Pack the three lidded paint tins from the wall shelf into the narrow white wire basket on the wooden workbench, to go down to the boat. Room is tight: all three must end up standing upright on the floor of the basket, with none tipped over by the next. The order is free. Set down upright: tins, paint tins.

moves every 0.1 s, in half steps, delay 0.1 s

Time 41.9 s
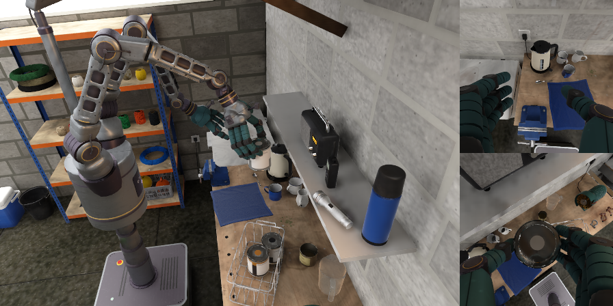C535 R514702546546586476452501412098t500438731i537557734m500564735r463556734e374578552 L470749677572569512516501401126t500578732i537425734m500424734r463424734e374584646

R485566419498514500500e540524497
R487566419500512500500e544526498
R489568421500512500500e546530502
R489566419498512500500e550534502
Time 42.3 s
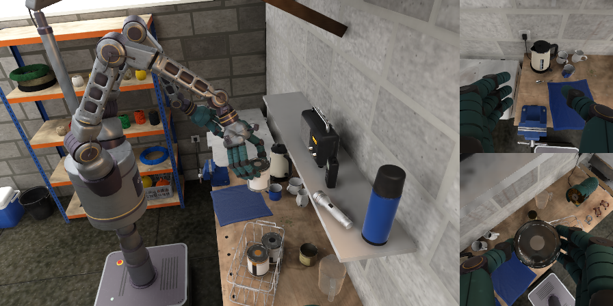C535 R512718528543586472444500417098t500438731i537557734m500564735r463556734e380581551 L470749677572568512516501401126t500578732i537425734m500424734r463424734e374584646

R489568421498512500500
R489566419500512498500e555542513
R489568419500512498500
R491566418498512500500
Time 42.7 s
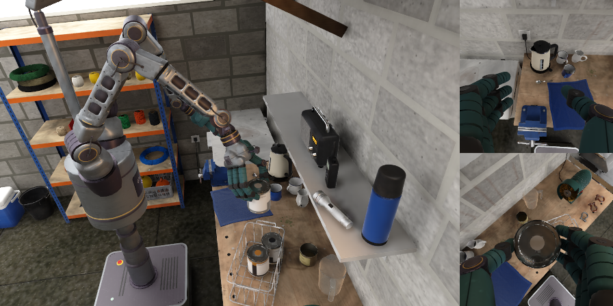C535 R511734511540586468437500422098t500438732i537557734m500564735r463556734e390588551 L470749677572568512516501401126t500578732i537425734m500424734r463424734e374584646

R491566420498512500500e561556509
R491568420498512498500
R491566420498512498500
R491564418498512498500
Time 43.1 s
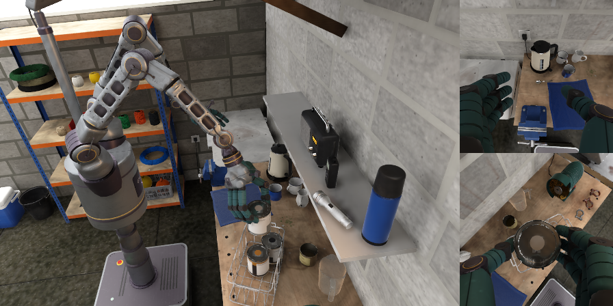C535 R510750493537586465431500428098t500438732i537557734m500564735r463556734e401598551 L470749677572568512516501401126t500578732i537425734m500424734r463424734e374584646

R491566420500510498500
R491566422500510498500
R494558428500510498500
R493548440498510498500
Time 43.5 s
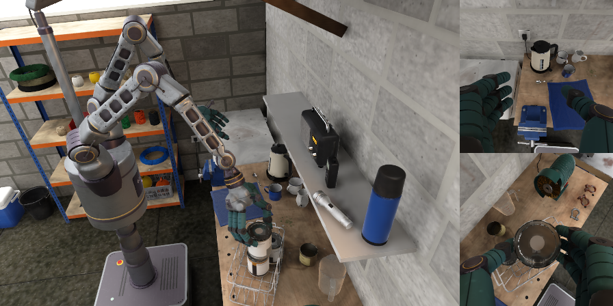C535 R509766476534586462425500434098t500438731i537557734m500564735r463556734e411609545 L470749677572568512516501401126t500578732i537425734m500424734r463424734e374584646

R494534456498506498500
R494518474498504498500
R495500490
hold
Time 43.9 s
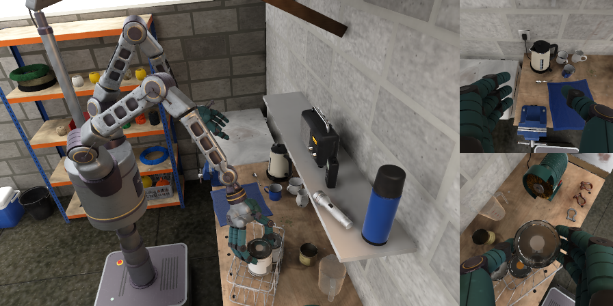C535 R508777465531586460421500438098t500438732i537557734m500564735r463556734e417618541 L470749676572568512516501401126t500578732i537425734m500424734r463424734e374584646

hold
hold
hold
hold
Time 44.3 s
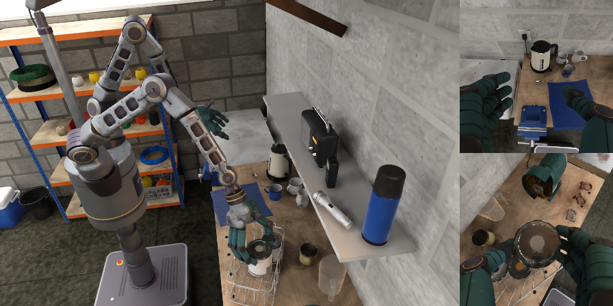C535 R508777465532586459421500438098t500438731i537557734m500564735r463556734e417618541 L470749677572568512516501401126t500578732i537425734m500424734r463424734e374584646

R499490506
R499488508
hold
hold
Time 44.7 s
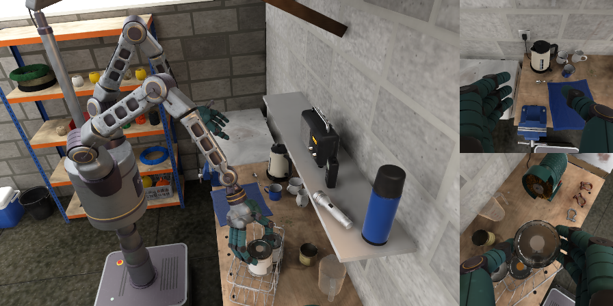C535 R508777465532586459421500438098t500438731i537557734m500564735r463556734e417618541 L470749676572569512516501401126t500578732i537425734m500424734r463424734e374584646

hold
hold
R499510506500502500500
R501532510
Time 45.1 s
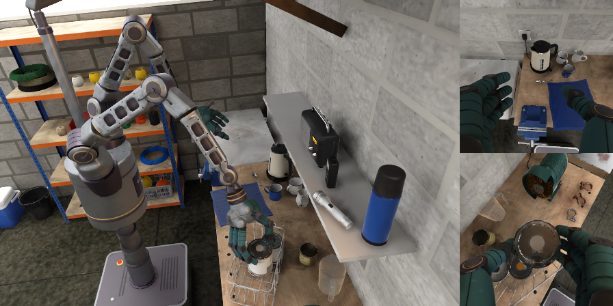C535 R509777465532586459421500438098t500438731i537557734m500564735r463556734e417618541 L470749677572568512516501401126t500578732i537425734m500424734r463424734e374584646

R501554510500502500500
R498562504
R496564502
R496562502
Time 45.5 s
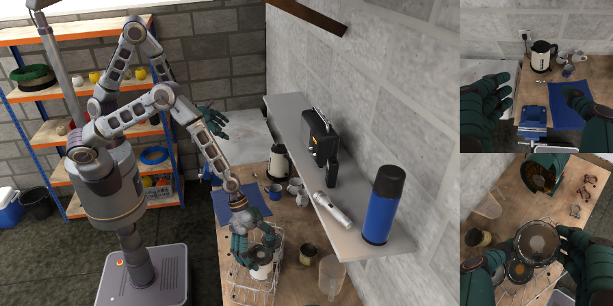C535 R509790466530586459420500440098t500438731i537557734m500564735r463556734e423628543 L470749677572569512516501401126t500578732i537425734m500424734r463424734e374584646

R500556500
R498556502
R500556502
R500554502
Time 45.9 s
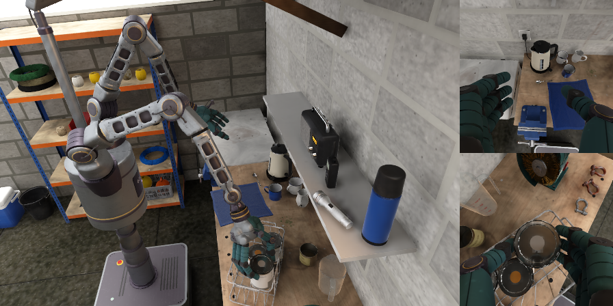C535 R510805466531586459420500439098t500438731i537557734m500564735r463556734e428640544 L470748677572568512516501401126t500578732i537425734m500424734r463424734e374584646

R498550500
R498540504
R496532504
R496524502
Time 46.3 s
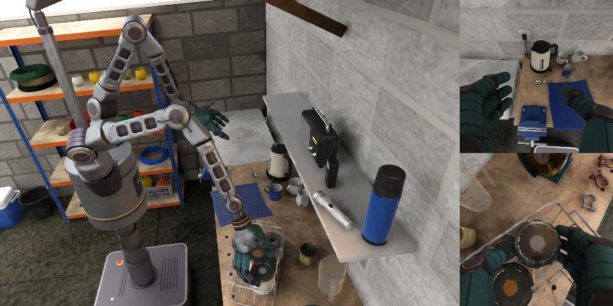C535 R511817465531586459420500439098t500438731i537557734m500564735r463556734e432651544 L470749676572569512516501401126t500578732i537425734m500424734r463424734e374584646

R494516502
R496508504
R496500504
hold
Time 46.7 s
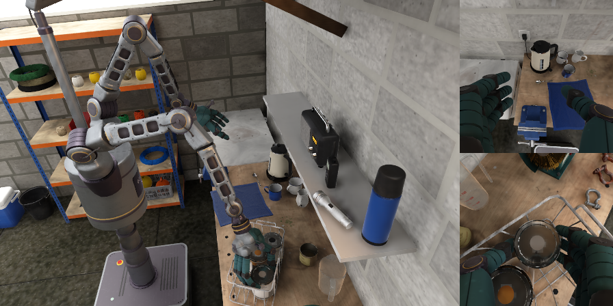C535 R511822465531586459420500439098t500438731i537557734m500564735r463556734e433657544 L470749677572569512516501401126t500578732i537425734m500424734r463424734e374584646

hold
R496498502t500517498i500492499m500487499r500494499
Rt500506500i500497500m500496500r500498500
Rt500499500i500501500m500501500r500501500
Rt500499500i500501500m500501500r500501500
Rt500498500i500502500m500502500r500502500
Rt500498500i500502500m500502500r500503500
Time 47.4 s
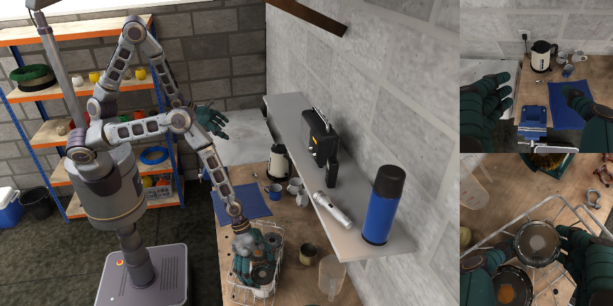C535 R511822466531586459421500439102t500436732i537558734m500566735r463557734e433657544 L470749677572568512516501401126t500578732i537425734m500424734r463424734e374584646

Rt500495500i500508500m500506500r500508500
Rt500491500i500511500m500508500r500511500
Rt500493500i500509500m500505500
Rt500496500m500501500
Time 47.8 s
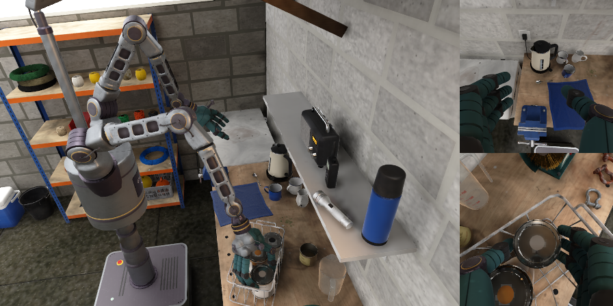C535 R511822466531586459421500439111t500431732i537565734m500571735r463564734e433657545 L470749677572568512516501401126t500578732i537425734m500424734r463424734e374584646

R498492500m500497500
R498476500
R498456502t500497500i500503500m500501500r500504500
R500438502t500494500i500506500m500505500r500507500
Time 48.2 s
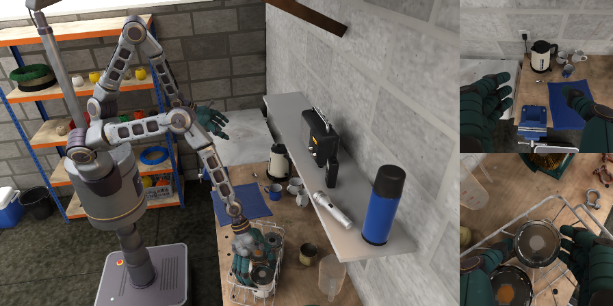C535 R510821465531586459421500439115t500428732i537569734m500571735r463569734e433656545 L470749677572568512516501401126t500578732i537425734m500424734r463424734e374584646

R498432502t500492500i500506500
R500424500t500492500
R500418500t500493500
R498412504t500493500
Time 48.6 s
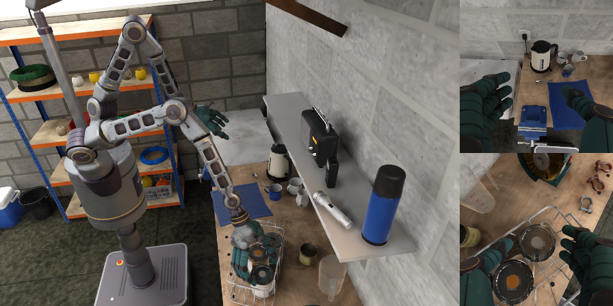C535 R510808466531586459421500439123t500424732i537575734m500575735r463575734e430645545 L470749677572568512516501401126t500578732i537425734m500424734r463424734e374584646

R491412513t500496500
R476418528t500501500
R467422541
R462426547
